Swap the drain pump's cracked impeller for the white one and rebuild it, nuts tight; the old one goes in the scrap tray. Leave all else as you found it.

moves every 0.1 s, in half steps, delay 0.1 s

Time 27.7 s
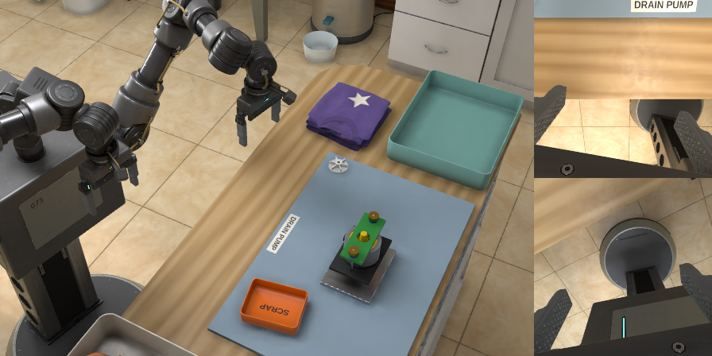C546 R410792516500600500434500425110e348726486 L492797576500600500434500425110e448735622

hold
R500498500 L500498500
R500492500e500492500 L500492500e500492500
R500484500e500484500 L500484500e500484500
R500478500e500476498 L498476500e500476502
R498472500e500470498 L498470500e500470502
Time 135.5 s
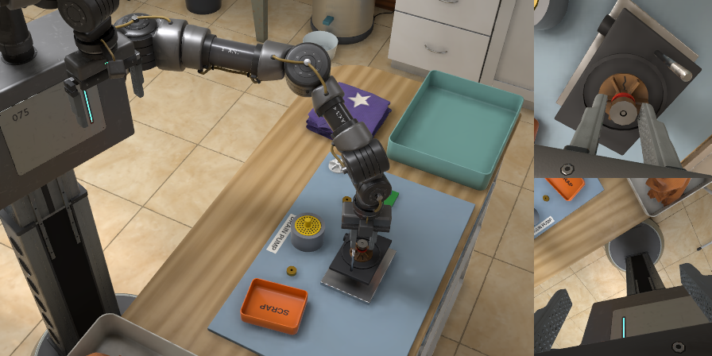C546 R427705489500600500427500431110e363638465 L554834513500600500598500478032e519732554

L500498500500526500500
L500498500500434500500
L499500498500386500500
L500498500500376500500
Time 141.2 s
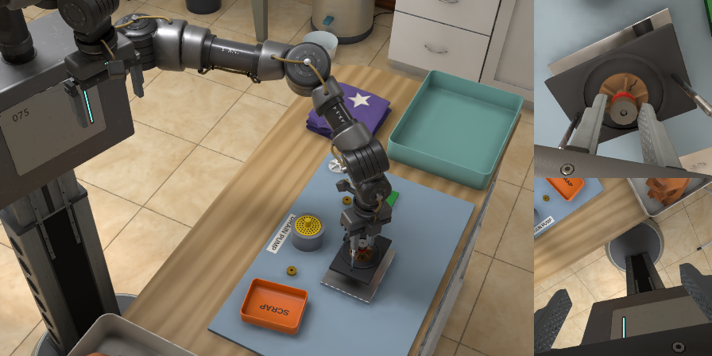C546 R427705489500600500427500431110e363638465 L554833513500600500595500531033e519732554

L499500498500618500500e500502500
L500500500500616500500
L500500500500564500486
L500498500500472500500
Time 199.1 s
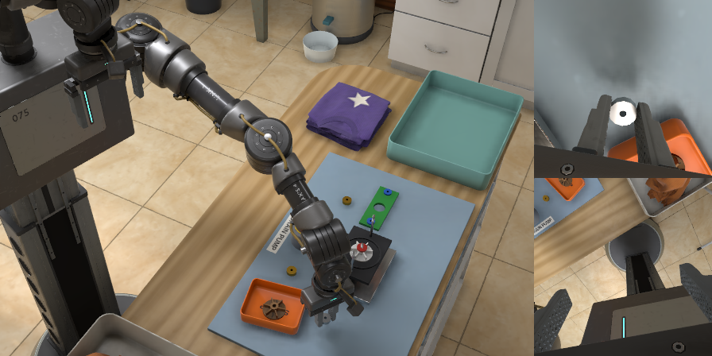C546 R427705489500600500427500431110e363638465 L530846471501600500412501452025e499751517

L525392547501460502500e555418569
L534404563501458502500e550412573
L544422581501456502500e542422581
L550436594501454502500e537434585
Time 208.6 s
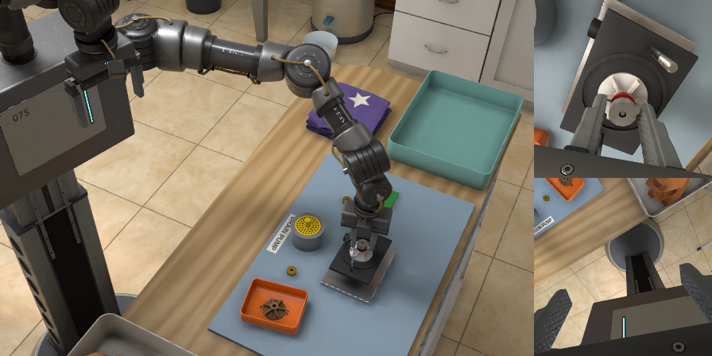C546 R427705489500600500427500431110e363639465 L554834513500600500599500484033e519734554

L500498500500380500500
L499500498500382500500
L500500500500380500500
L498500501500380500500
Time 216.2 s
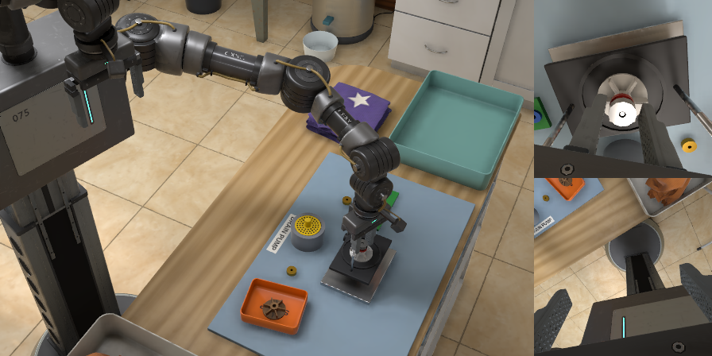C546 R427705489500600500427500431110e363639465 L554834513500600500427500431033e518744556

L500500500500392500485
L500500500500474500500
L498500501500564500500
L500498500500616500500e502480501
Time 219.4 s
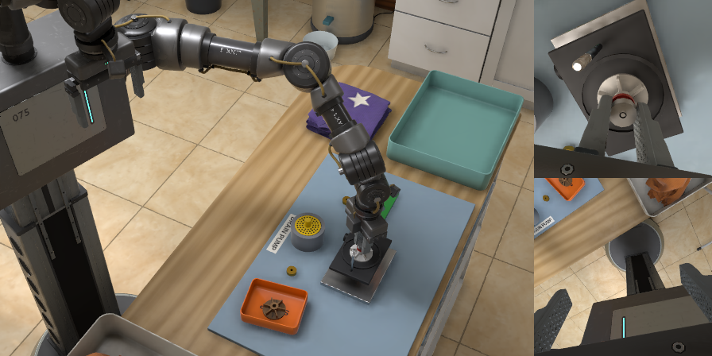C546 R427705489500600500427500431110e363639464 L554835513500600500544500410023e519728551

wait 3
L500496500
hold
hold
L500496500500452500510
L500496500500402500500
L500496500500378500500
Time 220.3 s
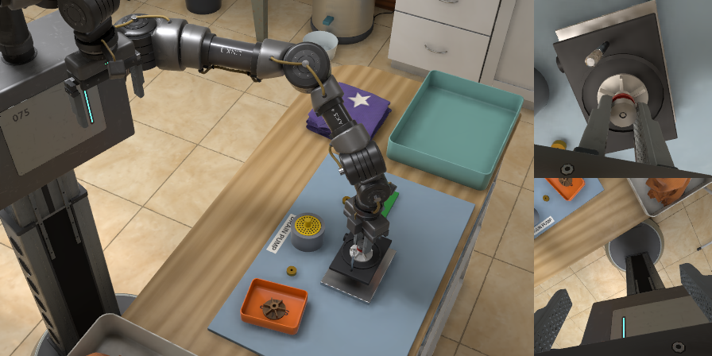C546 R427705489500600500427500431110e363639464 L554834513500600500571500430032e519730552

L498500501500376500500
L498502501500376500500
L500500500500376500500
L499500498500376500500
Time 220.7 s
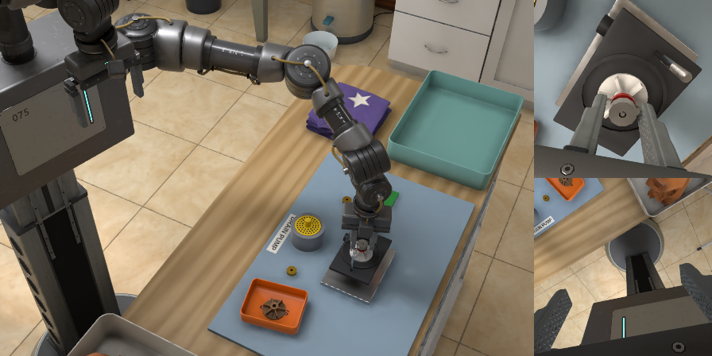C546 R427705489500600500427500431110e363639464 L554834513500600500600500499033e519734554

L498500501500376500500
L498500501500376500500
L500498500500376500500
L500500500500376500500
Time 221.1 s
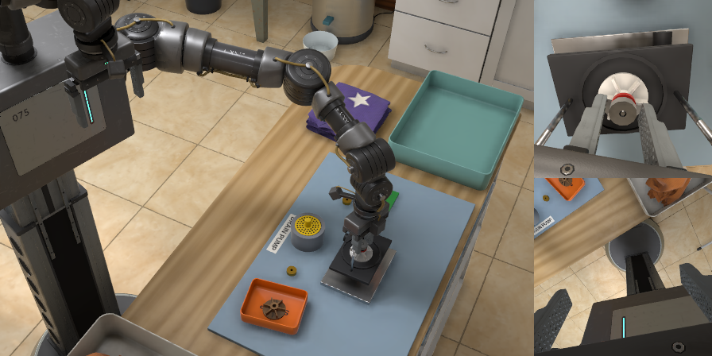C546 R427705489500600500427500431110e363639464 L554834513500600500563500577033e519739556

L500500500500376500500
L499500498500378500500
L500500500500378500500e499504502
L498500501500376500500
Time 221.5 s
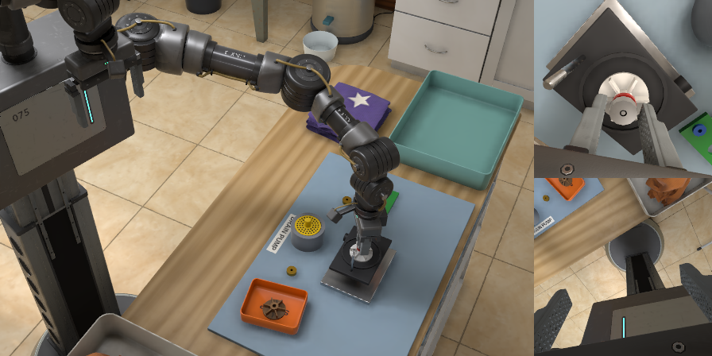C546 R427705489500600500427500431110e363639464 L554834513500600500480500598033e518743557

L498498501500376500500e502498499
L498498499500376500500
L499498498500378500500e501498496
L500500500500376500500e501498498
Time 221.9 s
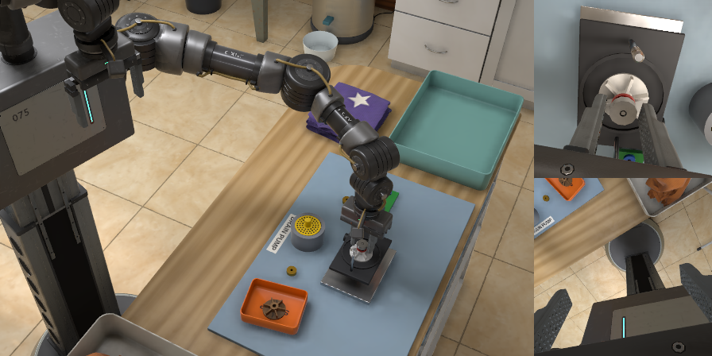C546 R427705489500600500427500431110e363639464 L554834513500600500411500546033e518743557

L502498499500376500500e501494498
L498500501500376500500e502498499
L498498501500378500500
L498500501500376500500e500500500
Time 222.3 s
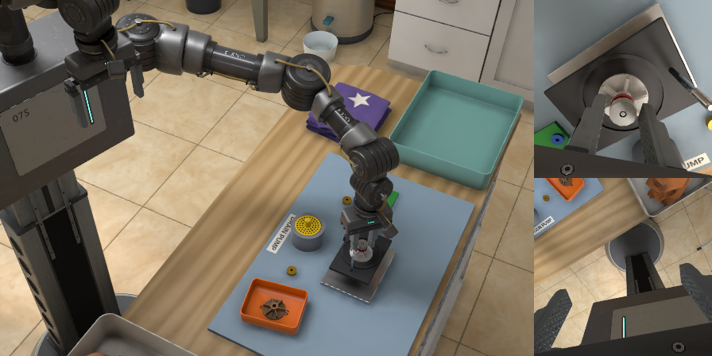C546 R427705489500600500427500431110e363639465 L554834513500600500413500451033e518743557

L500500500500376500500e499496498
L499498498500376500500
L500500500500394500485
L500502500500474500500e500498500
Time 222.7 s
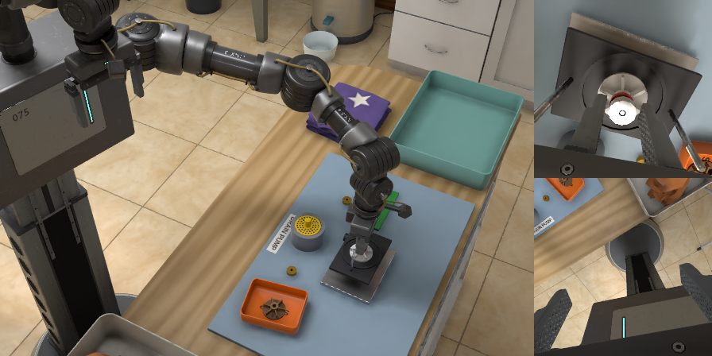C546 R427705489500600500427500431110e364639464 L554834513500600500479500402029e518744557

L500500500500564500500
L500500500500614500500
L500500500500626500500
L500500500500626500493
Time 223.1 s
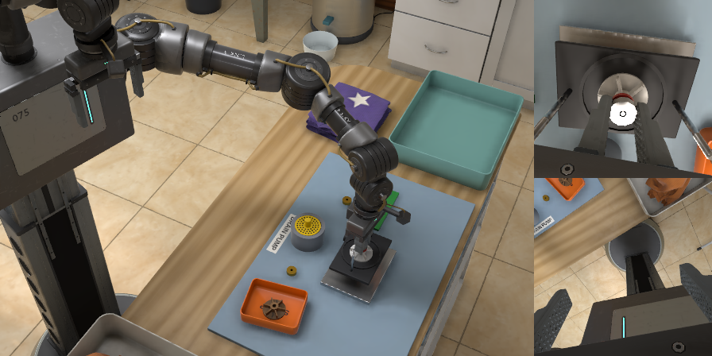C546 R427705489500600500427500431110e363639465 L554834513500600500434500425023e518742556

L500500500500624500504
L500500500500624500500e502474493
L500500500500624500500
L500500500500624500500
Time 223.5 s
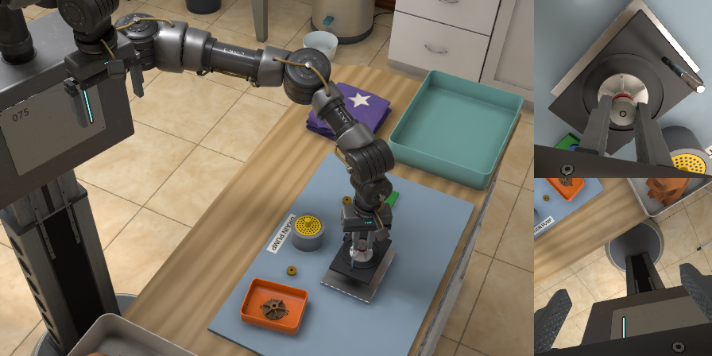C546 R427705490500600500427500431110e363639464 L554834513500600500400500505023e519738555

L500500500500624500500
L500500500500624500500
L500500500502624499500
L500500500502624499500e500496494
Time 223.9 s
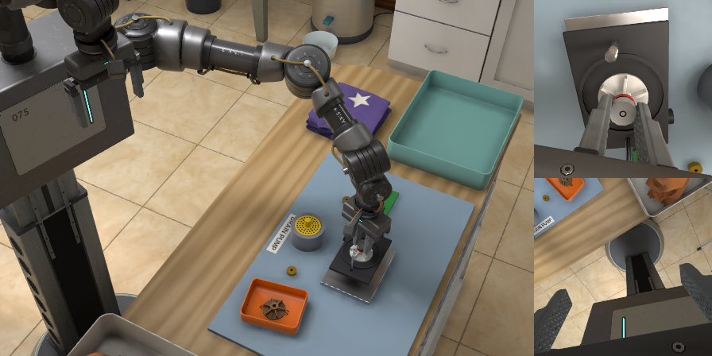C546 R427705489500600500427500431110e364639464 L554834513500600500441500581023e519734554

L500500500500624500500
L500500500500622500500e502498499
L500500500500624500500e502502499
L500500500500624500500e501504502
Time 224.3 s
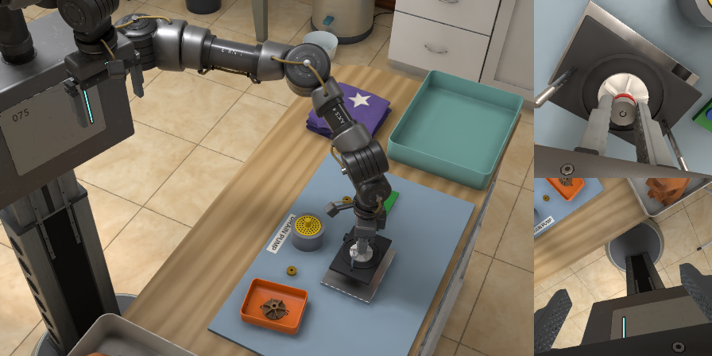C546 R427705489500600500427500431110e363639464 L554834513500600500525500597023e519732553

L500500500500624500500e500500500
L500500500500626500500e500500500
L500500500500624500500e502504499
L500500500500626500500e502504499
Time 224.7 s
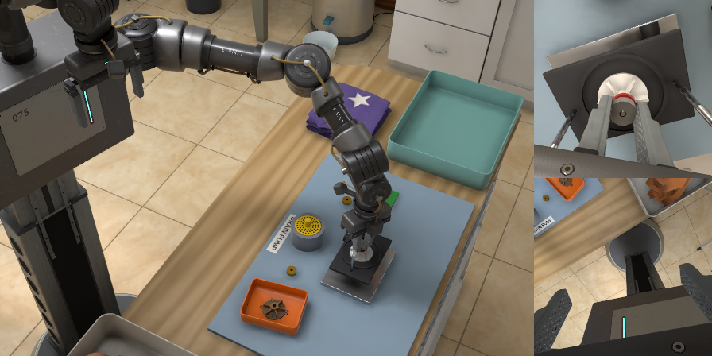C546 R427705489500600500427500431110e364639464 L554834513500600500591500541023e519732554

L500500500500624500500e501500498
L500500500502624499500e499498496
L500500500502624499500
L500500500500624500500
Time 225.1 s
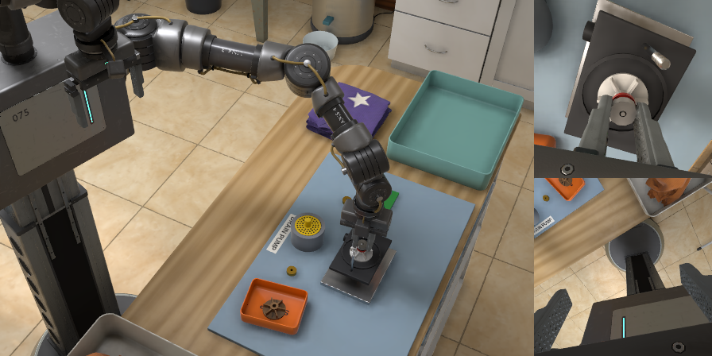C546 R427705489500600500427500431110e363639464 L554834513500600500589500455023e519732554

L500500500500616500500
L500500500500574500500
L500500500500530500500
hold
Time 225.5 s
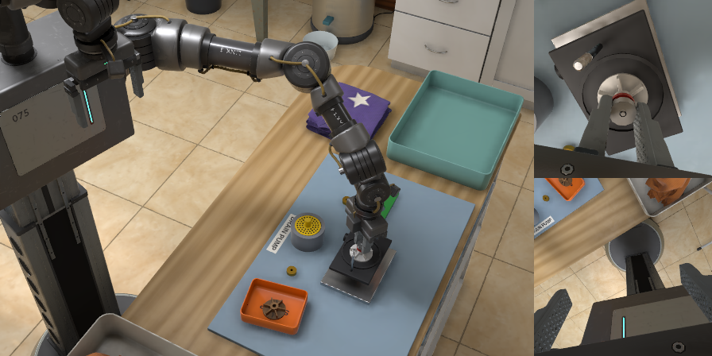C546 R427705489500600500427500431110e363639465 L554834513500600500542500409023e519729552

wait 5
L500502500
hold
hold
L500502500500450500510
L500502500500400500500
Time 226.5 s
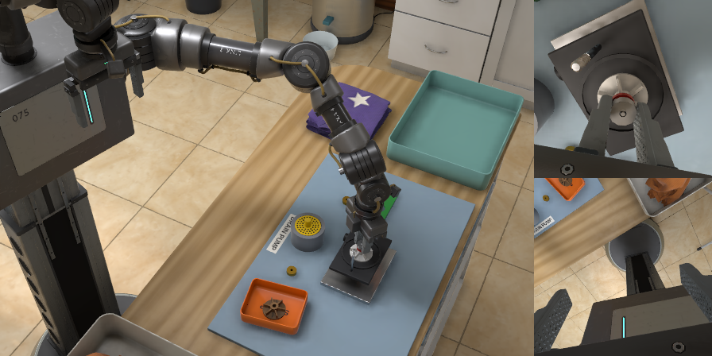C546 R427705489500600500427500431110e363639465 L554834513500600500542500409023e519729552

L500502500500376500500
L500500500500376500500
L500498500500378500500
L498500501500376500500
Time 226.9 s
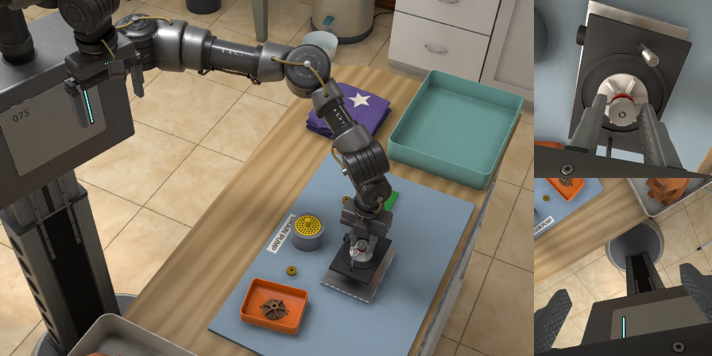C546 R427705489500600500427500431110e363639465 L554834513500600500594500466033e519733554

L498500501500374500500
L500500500500374500500
L500500500500376500500
L500500500500376500500
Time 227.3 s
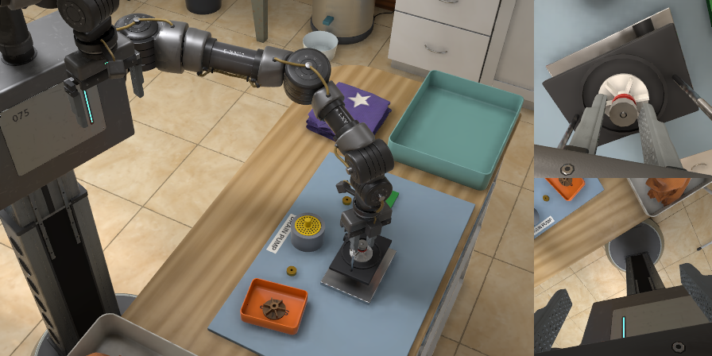C546 R427705489500600500427500431110e363639465 L554834513500600500586500551033e519738556

L500498500500376500500
L500500500500374500500
L498500501502376499500
L499500498502378499500
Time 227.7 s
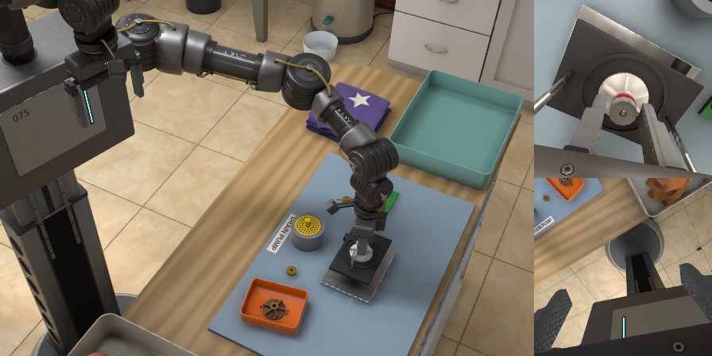C546 R427705489500600500427500431110e363639465 L554834513500600500513500599033e518743557

L499500498500376500500
L500500500500374500500
L499500502500376500500e499504502
L500500500500378500500
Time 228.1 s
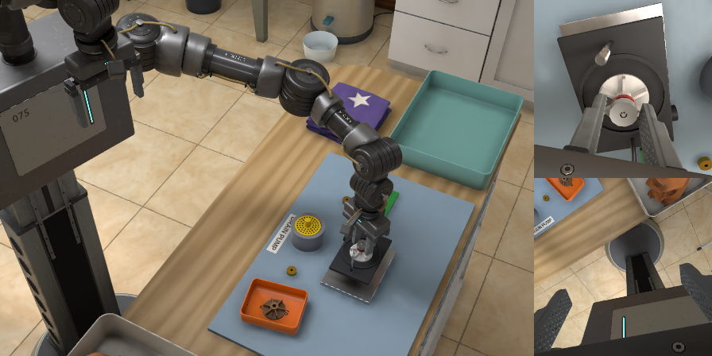C546 R427705489500600500427500431110e363639465 L554834513500600500431500572033e517747557

L500498500499376498500e503498501
L498500499500376500500
L499498498500376500500e500498500
L500500500500374500500
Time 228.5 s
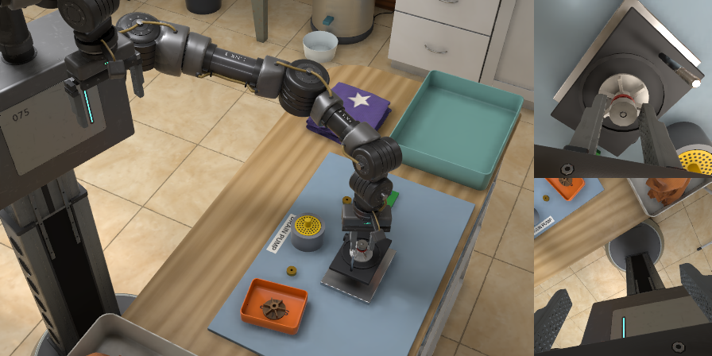C546 R427705489500600500427500431110e364639464 L554834513500600500400500492033e517747557

L500498500500374500500e500498500
L498500501500376500500e500496500
L500498500500376500500e500496500
L500500500500384500500e500500500
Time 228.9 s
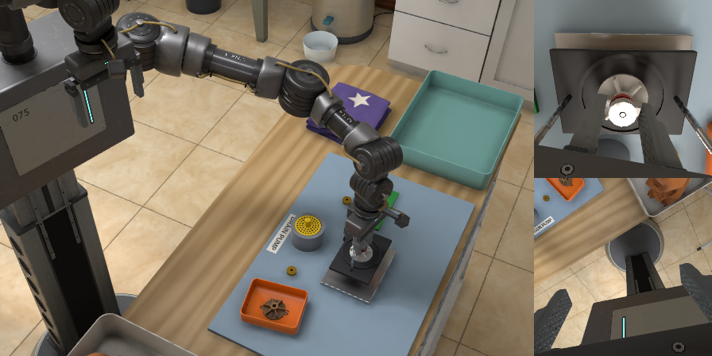C546 R427705489500600500427500431110e364639464 L554834513500600500444500417033e517747557

L500500500500424500500
hold
hold
L498500501
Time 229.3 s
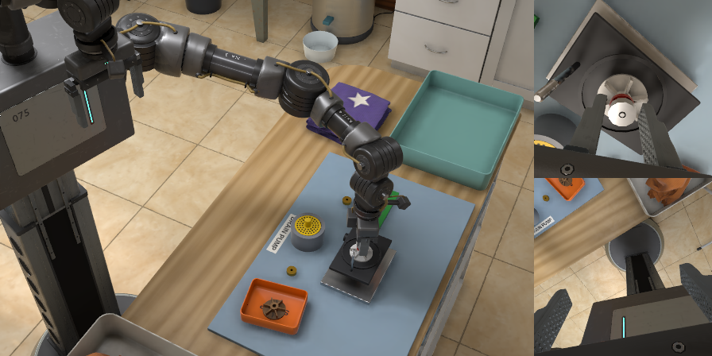C546 R427705489500600500427500431110e363639464 L554834513500600500496500400033e517747556

L498500501500500500500
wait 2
L500500500500544500480
L500500500500586500500
L500498500500606500500
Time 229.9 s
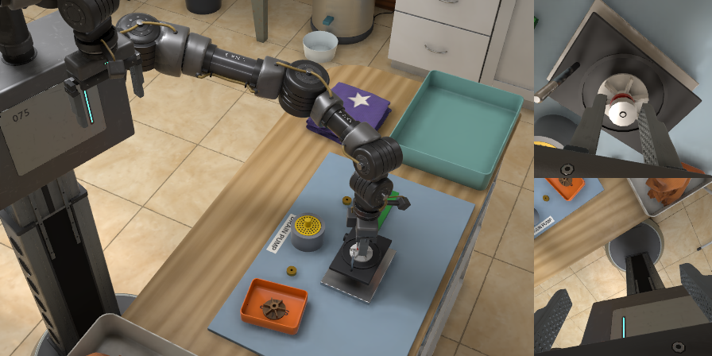C546 R427705489500600500427500431110e363639465 L554835513500600500486500401033e517747557

L500498500500608500500
L500498500500608500500e503480497
L500498500500608500500
L500498500500608500500
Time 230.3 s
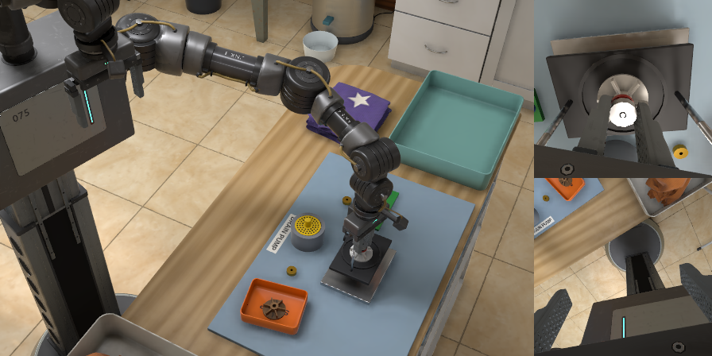C546 R427705489500600500427500431110e364639464 L554835513500600500421500439024e518744557

L500498500500608500500
L500498500500606500500
L500498500500608500500
L500498500500608500500e504478492
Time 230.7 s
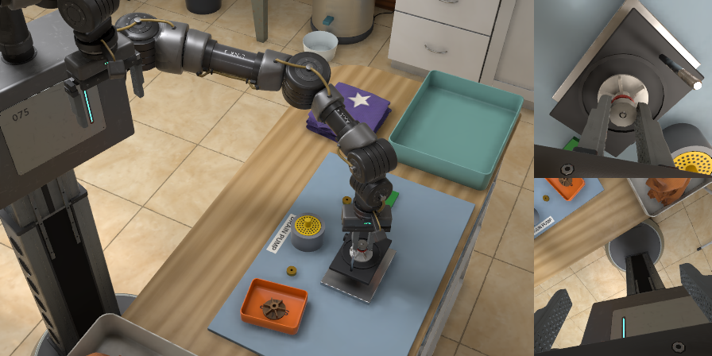C546 R427705489500600500427500431110e364639464 L554835513500600500401500511024e518741556

L500498500500606500500
L500498500500592500500
L500498500502576499500
L500498500502568499500
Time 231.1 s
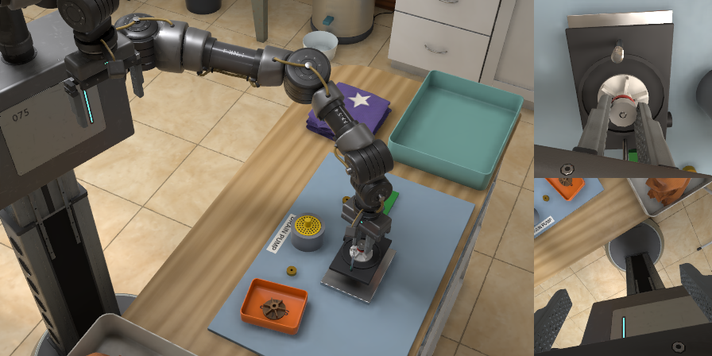C546 R427705489500600500427500431110e364639464 L554835513500600500434500575024e519737555

L500498500500566500500
L500498500500566500500
L500498500500566500500e501480491
L500498500500566500500
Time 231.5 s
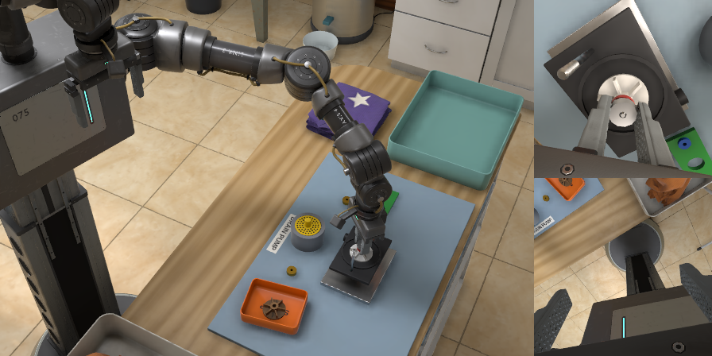C546 R427705489500600500427500431110e364639464 L554835513500600500476500597024e519735554

L500498500500564500500e499494498
L500498500500552500500
L500498500500538500500
L500498500500530500500e500502500
